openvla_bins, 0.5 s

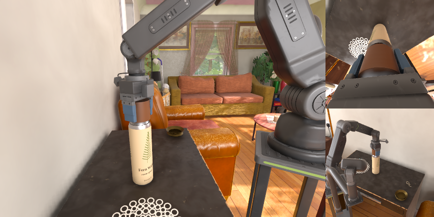R -73 16 469, 1 96 27, 52 -24 82, 68. Camera 385, -1 -96 -27

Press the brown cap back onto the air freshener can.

128 133 129 128 128 128 220
